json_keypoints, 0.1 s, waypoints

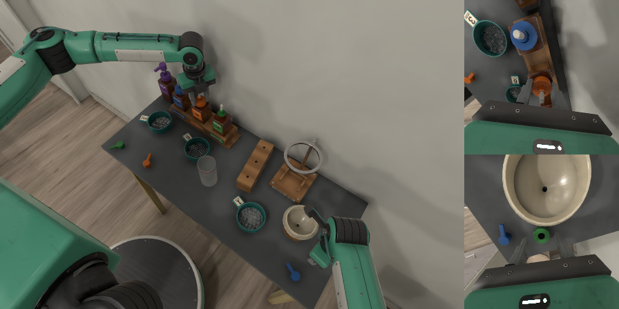R 417 -534 826, 0 0 -100, 95 -30 0, 54. L 670 15 914, 1 0 -100, 82 -57 1, 37. Base. Camera 175 -392 1617, 44 25 -86, 49 -87 0
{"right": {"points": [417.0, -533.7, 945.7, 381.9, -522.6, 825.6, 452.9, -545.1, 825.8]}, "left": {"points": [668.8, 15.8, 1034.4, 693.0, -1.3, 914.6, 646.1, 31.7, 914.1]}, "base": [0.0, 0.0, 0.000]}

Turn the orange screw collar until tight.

{"right": {"points": [417.2, -533.5, 945.7, 382.0, -522.4, 825.6, 453.0, -544.9, 825.9]}, "left": {"points": [668.8, 15.1, 1034.7, 690.5, -0.3, 914.9, 648.2, 29.3, 914.6]}, "base": [-0.3, 0.0, 0.000]}
